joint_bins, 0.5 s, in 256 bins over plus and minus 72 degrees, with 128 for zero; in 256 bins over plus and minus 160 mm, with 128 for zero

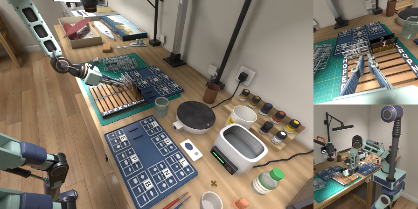R joints -54 58 -21 125 33 -44 17, 547 182 841, 81 -5 -58, -4 -100 3, 14. Torso joints 398. Base. Camera 337 -489 1338, 42 60 -68, 85 -52 6

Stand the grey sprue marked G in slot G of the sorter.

148 108 124 123 109 181 116 26 128 128 128 128
